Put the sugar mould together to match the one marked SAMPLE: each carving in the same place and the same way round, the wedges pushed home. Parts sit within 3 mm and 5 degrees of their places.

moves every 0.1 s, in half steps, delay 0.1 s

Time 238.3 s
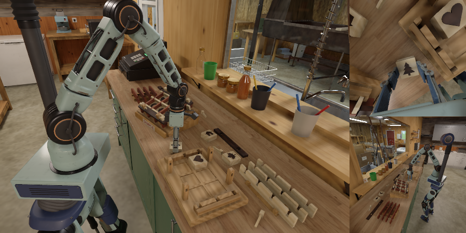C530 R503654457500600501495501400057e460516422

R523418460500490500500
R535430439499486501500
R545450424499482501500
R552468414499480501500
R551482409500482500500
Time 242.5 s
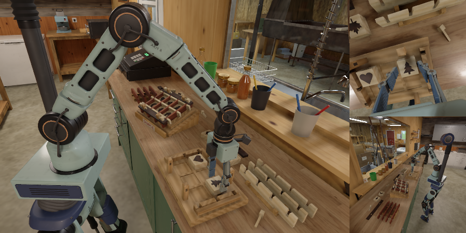C530 R540645393502600502540501408069e472518389

R506432565500462500500
R506454593499454501500
R507476609499446501500
R507492609500444503500
R506500607501442501500
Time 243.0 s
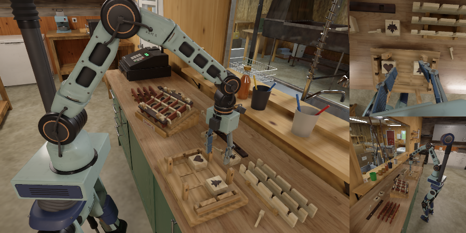C530 R541630412502600502571500429072e467515393

R507502606500440500500
R506500602500440500500
R507500603500438500500
R507500603500438500500
R506500605500440500500
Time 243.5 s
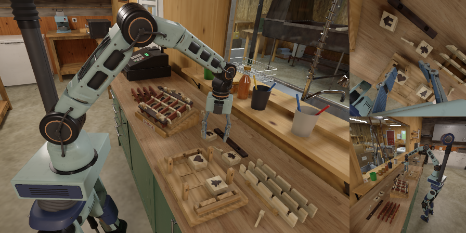C530 R543630441500600501598501480072e475521402

R506502605501442499500
R506504607501442499500
R507512609500446497500
R507526606500450497500
R504550583500458500500
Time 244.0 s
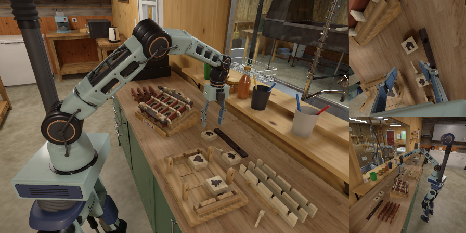C530 R545631470500600500594500535072e483533415

R504566555500468500500
R503560528501482499500
R500540508
R500520500501498499500
hold
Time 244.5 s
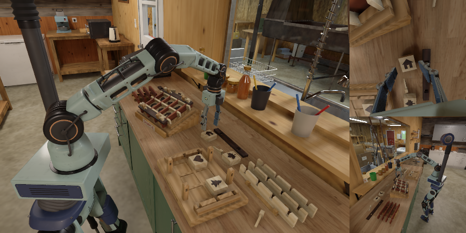C530 R546644484499600500582501557072e488546425

hold
hold
R500510497
R501524499
R501538499
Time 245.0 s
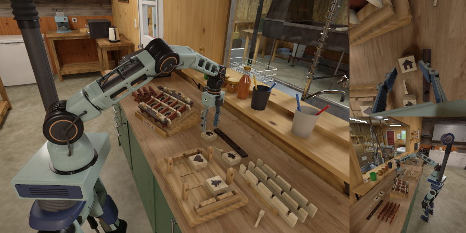C530 R546646484500600500582500557072e488547425

R500542500501502499500
R499536499
R501522499500500500500
R500510500
hold
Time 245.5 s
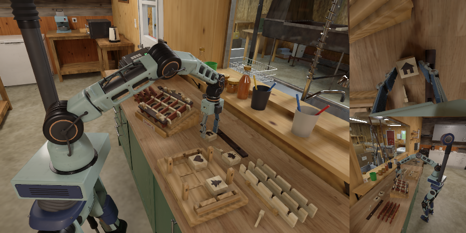C530 R546655484500600501582500557072e490551426

R500500500
R500500500500500500476
R500500500
hold
hold
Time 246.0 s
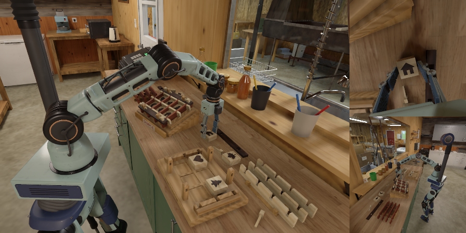C530 R546656484500600501582500557059e490551426

hold
hold
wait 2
R500482500500502500500
R500458497500508500500
R497426486500518500500
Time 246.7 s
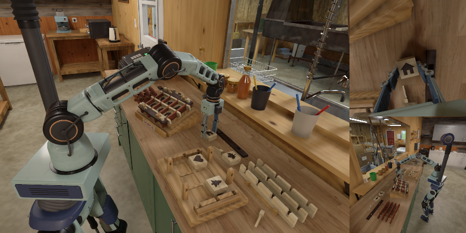C530 R546654484500600500583500556057e490550426

R493406473500528500500
R489406452500538500500
R484418431500544503500
R481438414500546503500
R479458402499548501500
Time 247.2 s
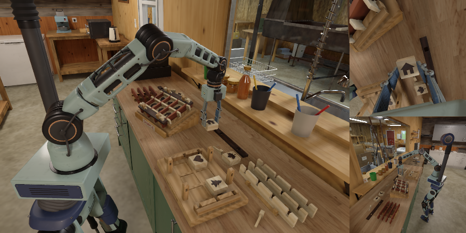C530 R544632474501600501595499530057e482533417

R477478398499552501500
R476490397499552501500
R477496395499554501500
R476498397500554503500
R476500397500554503500
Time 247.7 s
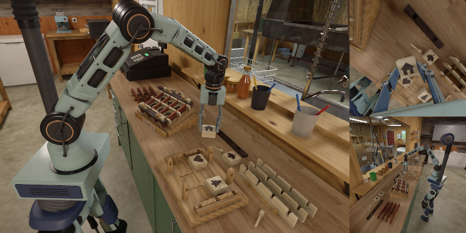C530 R537626446501600501598499481057e470517404

R479500397499554501500
R477500398499552501500
R476500397499552501500
R474502393499550501500
R474506393499548501500
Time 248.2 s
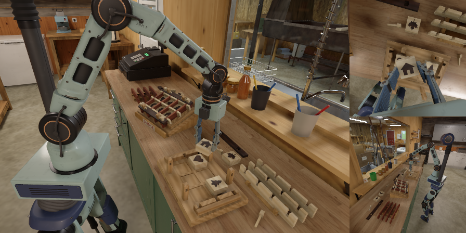C530 R531626417500600501576500435057e459510395

R476514391499544501500
R477524395499540501500
R481540417500534500500
R486554441497524500500
R493548470497512500500
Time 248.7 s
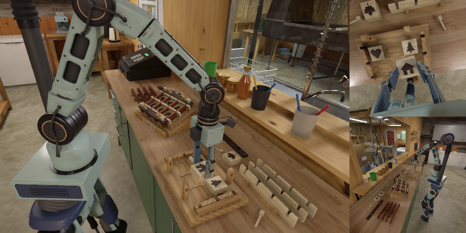C530 R524632390500600502544501410057e455508388

R497534492
R499518499
R500506500500500500500
hold
hold
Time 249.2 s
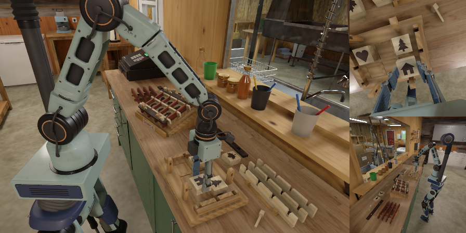C530 R523640386500600500539500408057e459510387

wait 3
R500510500
R500522500
R500530500
R500532500
R499526501
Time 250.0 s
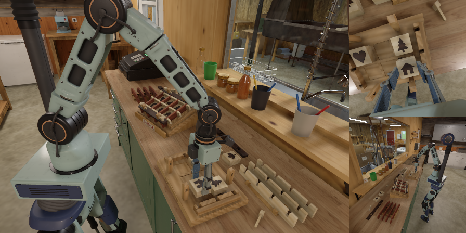C530 R523644386500600501539501408057e462511386

R499518501
R500510500
R499506499
hold
hold
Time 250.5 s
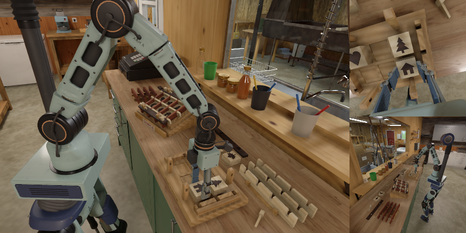C530 R523649386500600500539500408057e465513386

hold
R499502499500500500510
R499502499500500500508
hold
hold
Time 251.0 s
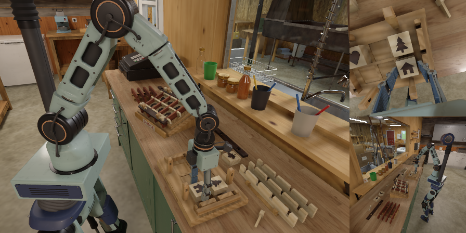C530 R523649385501600501540500408066e465513386

hold
hold
R500482500
R503466503500500500507
R520452511500504500500
R544450521500506500500
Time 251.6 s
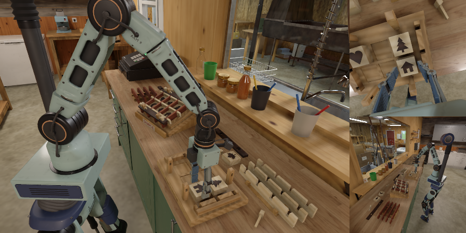C530 R523645386501600501540500408067e462512386

R567462532499510501500
R581478541500514503500
R589490544500516500500
R591494545501516499500
R591498545501518499500
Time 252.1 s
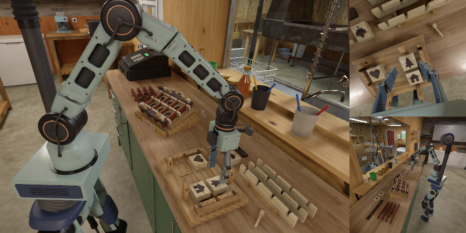C530 R541636395500600500529500404072e470516391

R591502545499518499500
R588502545499516499500
R589502546500516497500
R584506541500514497500
R575510538501510499500
